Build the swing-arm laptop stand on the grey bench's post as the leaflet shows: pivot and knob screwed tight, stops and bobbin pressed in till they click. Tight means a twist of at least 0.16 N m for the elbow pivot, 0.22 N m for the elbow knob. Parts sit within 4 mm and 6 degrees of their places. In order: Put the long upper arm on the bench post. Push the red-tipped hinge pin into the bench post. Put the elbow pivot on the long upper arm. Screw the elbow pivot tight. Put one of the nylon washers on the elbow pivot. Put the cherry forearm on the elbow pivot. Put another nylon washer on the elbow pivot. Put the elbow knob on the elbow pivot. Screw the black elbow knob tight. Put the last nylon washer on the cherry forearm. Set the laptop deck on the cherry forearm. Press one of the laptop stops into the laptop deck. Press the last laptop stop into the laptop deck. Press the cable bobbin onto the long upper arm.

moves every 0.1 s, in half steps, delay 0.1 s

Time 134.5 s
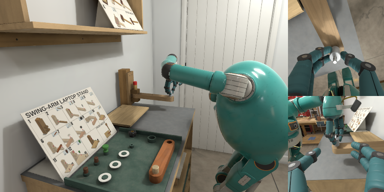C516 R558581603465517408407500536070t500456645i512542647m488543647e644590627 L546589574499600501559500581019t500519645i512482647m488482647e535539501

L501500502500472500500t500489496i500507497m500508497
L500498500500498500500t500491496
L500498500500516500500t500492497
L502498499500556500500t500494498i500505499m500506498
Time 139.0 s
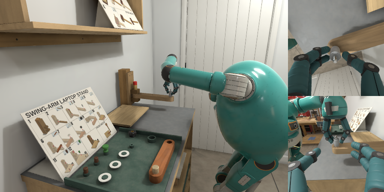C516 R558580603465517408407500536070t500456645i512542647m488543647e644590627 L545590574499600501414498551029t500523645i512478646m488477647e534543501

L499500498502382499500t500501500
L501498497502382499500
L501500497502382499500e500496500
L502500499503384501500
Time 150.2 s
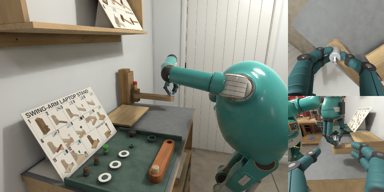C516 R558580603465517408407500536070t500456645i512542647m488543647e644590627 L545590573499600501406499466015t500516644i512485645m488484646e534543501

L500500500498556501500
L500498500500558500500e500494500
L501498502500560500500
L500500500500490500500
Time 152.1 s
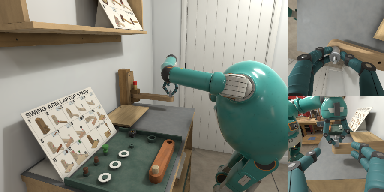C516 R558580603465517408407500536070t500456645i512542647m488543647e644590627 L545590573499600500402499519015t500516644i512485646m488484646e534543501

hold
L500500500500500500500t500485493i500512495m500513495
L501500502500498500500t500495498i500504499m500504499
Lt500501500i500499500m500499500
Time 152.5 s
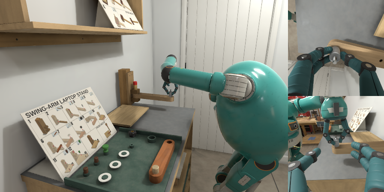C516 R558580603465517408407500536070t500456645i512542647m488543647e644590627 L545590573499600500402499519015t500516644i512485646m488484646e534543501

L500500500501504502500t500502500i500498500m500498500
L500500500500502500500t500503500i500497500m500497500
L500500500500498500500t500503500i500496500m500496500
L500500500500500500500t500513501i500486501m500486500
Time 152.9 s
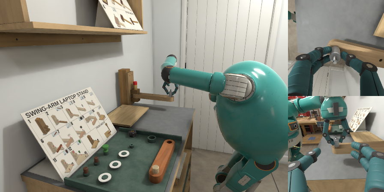C516 R558580603465517408407500536070t500456645i512542647m488543647e644590627 L545590573499600500402499520020t500519645i512482646m488482646e534543501

L500500500500504500500t500520501i500480501m500480500
Lm500484500
hold
hold
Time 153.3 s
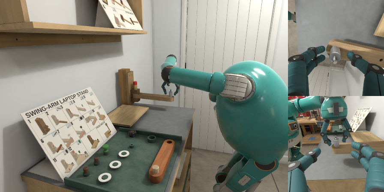C516 R558580603465517408407500536070t500456645i512542647m488543647e644590627 L545590573499600500402499521058t500538646i512463647m488463647e534543501

hold
L500486500
L500470500
L498454496
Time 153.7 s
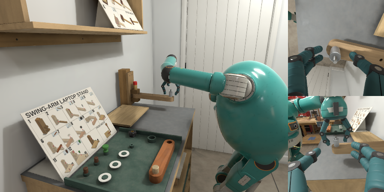C516 R558580603465517408407500536070t500456645i512542647m488543647e644590627 L545588573499600500402499521061t500540646i512461647m488462647e535542501

L492446486500498500500
L479458459500484500500e478458461
L465478430500470500500e458464429
L457492410500464500500
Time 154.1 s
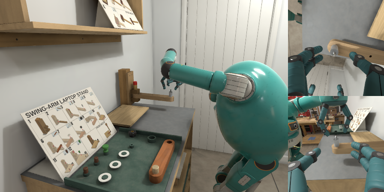C516 R558580603465517408407500536070t500456645i512542647m488543647e644590627 L543579569499600500401499516061t500540646i512461647m488462647e533536498

L453500400500462500500
L451502401499462498500
L451500401499462498500
L453502400500462500500e474498398
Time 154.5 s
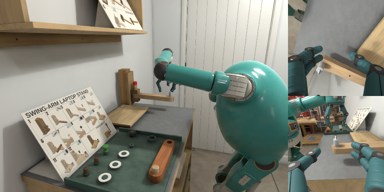C516 R558580603465517408407500536070t500456645i512542647m488543647e644590627 L533578548499600501401499488061t500540646i512461647m488462647e522535477

L453504400500462500500e481496395
L451506399499460498500e488500397
L451510401497460499500
L451512401498462501500
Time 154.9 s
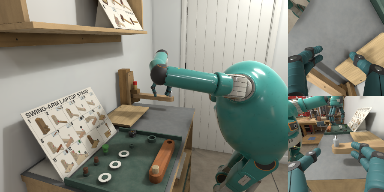C516 R558580603465517408407500536070t500456645i512542647m488543647e644590627 L523580526499600501409499459061t500540646i512461647m488462647e518536454

L450518404500462500500
L450520404499460498500
L450522404499460498500
L450526404500462500500e527498413
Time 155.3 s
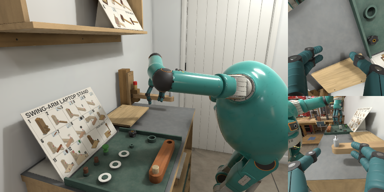C516 R558580603465517408407500536070t500456645i512542647m488543647e644590627 L513583504499600500425499434061t500540646i512461647m488462647e520537432

L450530404500462500500e532498418
L451532406500462500500e535496426
L452532407500462500500e534502434
L452534407500462500500
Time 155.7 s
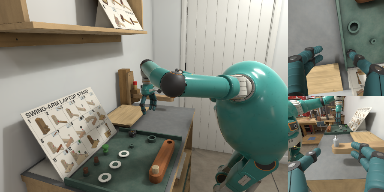C516 R558580603465517408407499536070t500456645i512542647m488543647e644590627 L501590480500600500451500413061t500540646i512461647m488462647e528537410

L452536407500462500500
L449532406500460500500
L451534406500462500500
L452536407498462501500
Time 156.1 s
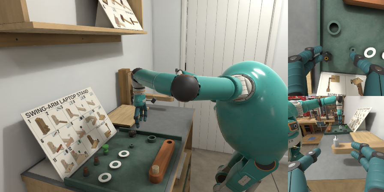C516 R558580603465517408407500536070t500456645i512542647m488543647e644590627 L492597462500600500475500403061t500540646i512461647m488462647e534538402

L452536409498462501500
L455532415500464500500
L460528421500468500500
L470522443500476500500
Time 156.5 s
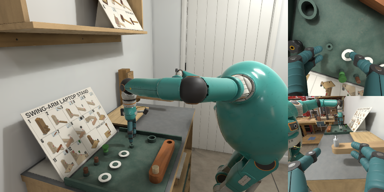C516 R558580603465517408407500536070t500456645i512542647m488543647e644590627 L480605440500600500507500400061t500540646i512461647m488462647e539538396

L482514466499486503500
L492506486499494503500
L498500496
hold
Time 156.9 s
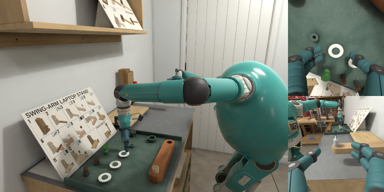C516 R558580603465517408407500536070t500456645i512542647m488543647e644590627 L477607433500600500516500401061t500540646i512461647m488462647e539539395

hold
L493510499
L486522497t500496500i500503500m500503500
L486538497499500498500t500497500m500502500
L488544496t500496500m500503500
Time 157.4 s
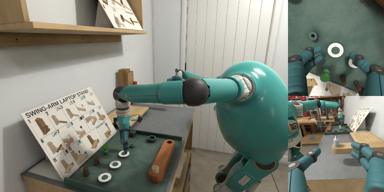C516 R558580603465517408407500536070t500456645i512542647m488543647e644590627 L475609433499600500516500401060t500539646i512462647m488462647e538540396

L492540497t500499500m500501500
L497532499
L500516500t500501500
hold
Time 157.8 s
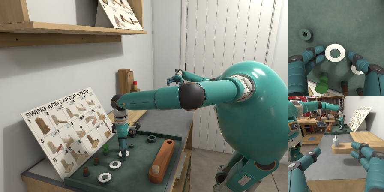C516 R558580603465517408407500536070t500456645i512542647m488543647e644590627 L473618432500600500516500401055t500536646i512464647m488464647e536544398

hold
Lt500496500i500504500m500504500
Lt500495500i500505500m500505500
Lt500495500i500505500m500505500
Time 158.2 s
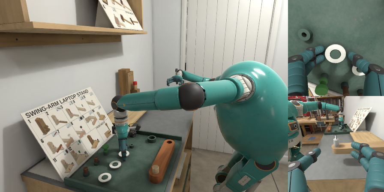C516 R558580603465517408407500536070t500456645i512542647m488543647e644590627 L474618433500600500516500401053t500535646i512465647m488466647e536544397

Lt500495500i500505500m500505500
Lt500495500i500505500m500505500
Lt500499500i500502500m500501500
Lt500497499i500503499m500503499
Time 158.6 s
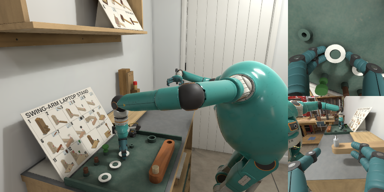C516 R558580603465517408407500536070t500456645i512542647m488543647e644590627 L474618433500600500516500401043t500530646i512470647m488470647e536544397

Lt500493498i500505499m500505499
Lt500491498i500506499m500507499
Li500506499
Lt500491498i500507499m500507499
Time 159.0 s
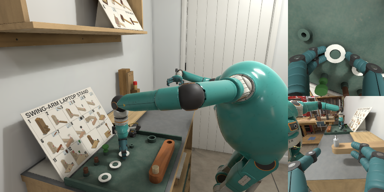C516 R558580603465517408407500536070t500456645i512542647m488543647e644590627 L474618432500600500516500401041t500529645i512470646m488471646e536544397

hold
hold
L498488501
L499474503
L506462515500502500500e506480498
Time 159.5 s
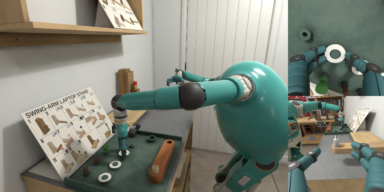C516 R558580603465517408407500536070t500456645i512542647m488543647e644590627 L473616433500600500516500401041t500529645i512471647m488472647e536544397

L517458532500504500500
L531460556500508500500
L543466580500512500500
L548470591500514500500
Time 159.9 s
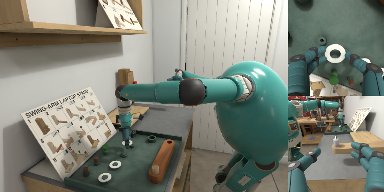C516 R558580603465517408407500536070t500456645i512542647m488543647e644590627 L480607444500600500510500401040t500529645i512471647m488472647e536540398

L548468593500514500500
L548468593502514499500
L550468592502514499500e475500534
L550470592500514500500e472498542
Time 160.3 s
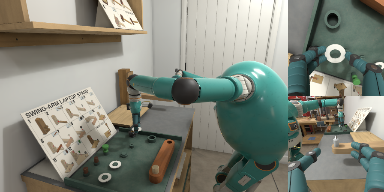C516 R558580603465517408407500536070t500456645i512542647m488543647e644590627 L489601462500600500501500400040t500529645i512471647m488472647e533540402

L551468594500514500500e468500550
L549470594500514500500e468500554
L548470593500514500500
L550468592500514500500
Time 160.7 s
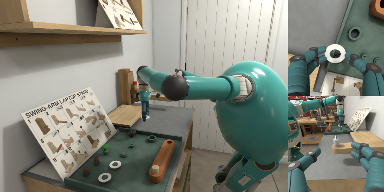C516 R558580603465517408407500536070t500456645i512542647m488543647e644590627 L500595483499600500490499401040t500529645i512471647m488472647e527540412

L551470594502514499500
L551472594502514499500
L550472592500512500500
L548474593500512500500e483490591
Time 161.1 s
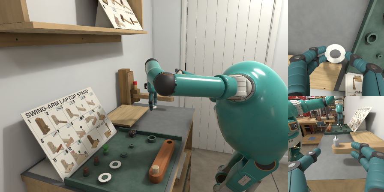C516 R558580603465517408407500536070t500456645i512542647m488543647e644590627 L512587506499600500478500402040t500529645i512471647m488472647e519540434

L549478594502514499500e489488591
L552480596500514500500e495488595
L550482596500514500500
L550484596500514500500
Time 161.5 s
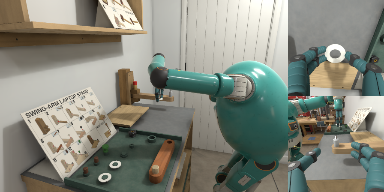C516 R558580603465517408407500536070t500456645i512542647m488543647e644590627 L522583524499600500470500405040t500529645i512471647m488472647e517538449

L550486596503514501500
L550488596503514501500
L550490596500514500500
L550490596500514500500
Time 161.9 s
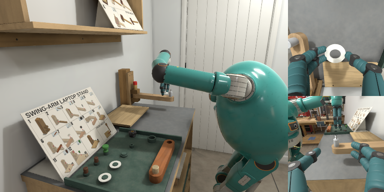C516 R558580603465517408407500536070t500456645i512542647m488543647e644590627 L533580549499600500458500409040t500529645i512471647m488472647e522536478

L549490594503514501500e544486592
L547492589503514501500e549484584
L542496576501512502500
L528512553
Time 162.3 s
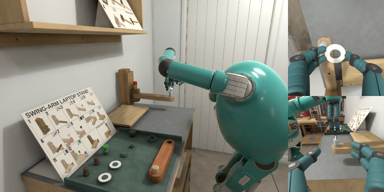C516 R558580603465517408407499536070t500456645i512542647m488543647e644590627 L543578568499600500449499414040t500529645i512471647m488472647e533533497

L515526531502504499500
L505528513
L502526504
L502516499
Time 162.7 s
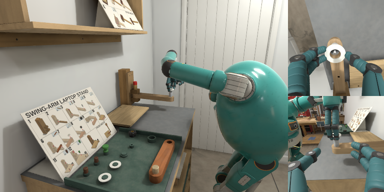C516 R558580603465517408407500536070t500456645i512542647m488543647e644590627 L545584573499600501448500415040t500529645i512471647m488472647e535537500

hold
hold
hold
L498502501
L499504503
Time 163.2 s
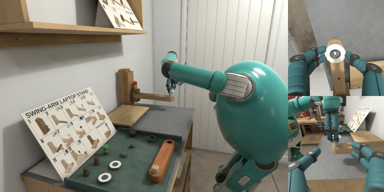C516 R558580603465517408407500536070t500456645i512542647m488543647e644590627 L545584573499600501448500415040t500529645i512471647m488472647e534537500

L499506503
L499506503502500499500
L498506501
L498506501
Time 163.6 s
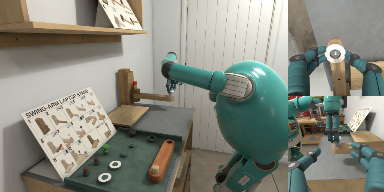C516 R558580603465517408407500536070t500456645i512542647m488543647e644590627 L545586573499600502448501415040t500529645i512471647m488472647e534538500

L500506500
L500506500
L500504500
L500504500
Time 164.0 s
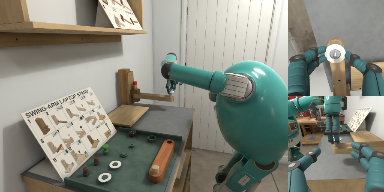C516 R558580603465517408407500536070t500456645i512542647m488543647e644590627 L545587573499600502448501415040t500529645i512471647m488472647e534539500

L500506500
L500508500
L500508500
L500510500
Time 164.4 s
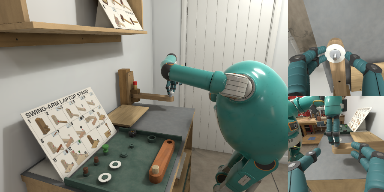C516 R558580603465517408407500536070t500456645i512542647m488543647e644590627 L545589573499600502448501415040t500529645i512471647m488472647e534540500

L500510500
L500510500
L500510500
L500512500
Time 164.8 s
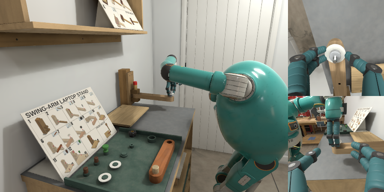C516 R558580603465517408407500536070t500456645i512542647m488543647e644590627 L545591573499600502448501415040t500529645i512471647m488472647e534541500

L500510500
L500510500
L500510500
L500510500
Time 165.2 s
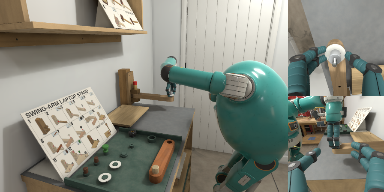C516 R558580603465517408407500536070t500456645i512542647m488543647e644590627 L545593573499600502448501415040t500529645i512471647m488472647e533542500

L500508500
L500506500
L500504500
hold
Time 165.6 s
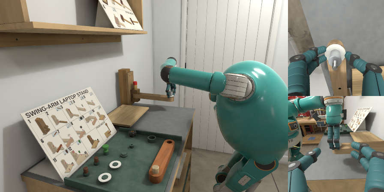C516 R558580603465517408407500536070t500456645i512542647m488543647e644590627 L545594573499600502448501415040t500529645i512471647m488472647e533543500

hold
hold
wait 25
L500500500500498500500t500494499i500505499m500505499
L500500500500496500500t500498500i500501500m500502500
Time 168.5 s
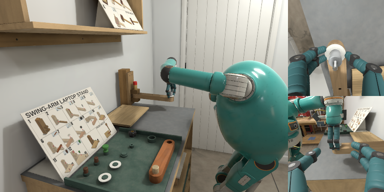C516 R558580603465517408407500536070t500456645i512542647m488543647e644590627 L545595573499600502448501414041t500529645i512471647m488472647e533543500

L500500500500498500500t500501500i500499500m500499500
L500500500500502500500t500502500i500497500m500497500
L500502500500504500500t500503500i500496500m500496500
Lt500505500i500496500m500495500
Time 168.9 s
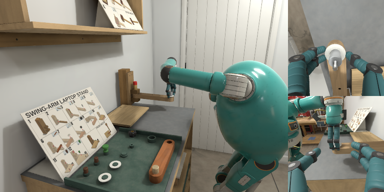C516 R558580603465517408407500536070t500456645i512542647m488543647e644590627 L545595573499600502448501415046t500531646i512468647m488469647e533543500

L500500500t500511500i500491500m500490500
hold
hold
hold
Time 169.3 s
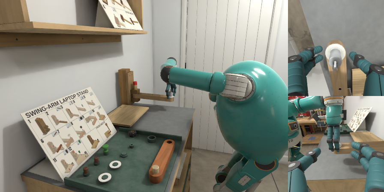C516 R558580603465517408407500536070t500456645i512542647m488543647e644590627 L545595573499600502448501415063t500541646i512460647m488461647e533543500

L500486500
L500472500
L500454500
L497442499500498500500e505464502
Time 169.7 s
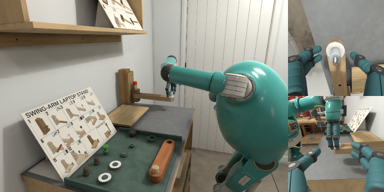C516 R558580603465517408407500536070t500456645i512542647m488543647e644590627 L545589573499600502448501415066t500542646i512459647m488459647e534540500

L491442484500494500500e497460486
L483452464500488500500
L468470437500478500500
L457492414500470500500
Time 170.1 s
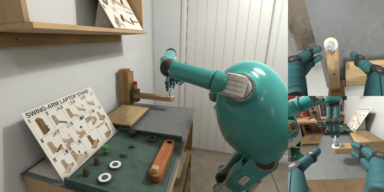C516 R558580603465517408407499536070t500456645i512542647m488543647e644590627 L542579568499600502454501411066t500542646i512459647m488459647e532534496

L453500405499468498500
L454502402499466498500
L454502402498466501500e467498403
L453502400498466501500e475494400
